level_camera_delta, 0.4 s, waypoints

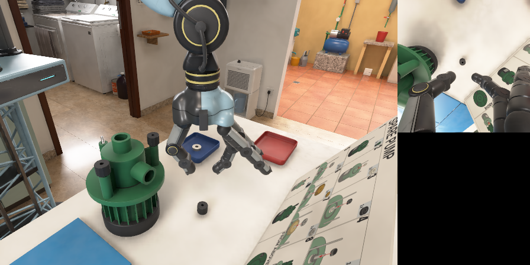R 21 324 417, 5 100 0, 100 -5 0, 35, tips 0 -30 176, 30 119 162, 0 28 178, -30 123 159. Base. Camera 467, 2 51 86, 100 -3 0

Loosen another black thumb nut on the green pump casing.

R483392503500551500499t500500500i500505495m500500500r500502499 B500500500
